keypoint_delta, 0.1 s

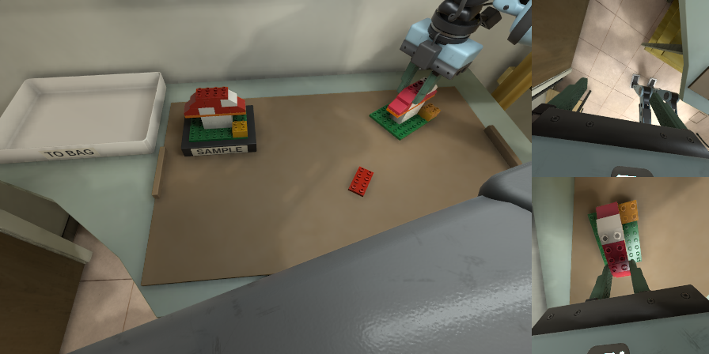R 306 353 431, -1 100 1, 57 1 -82, 30. L -421 317 -5, 0 100 0, 94 0 34, 110. Base. Head -20 58. Camera 453, 0 85 53, 100 0 0

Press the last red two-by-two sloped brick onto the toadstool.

R500499501518500475484499524 L500500500
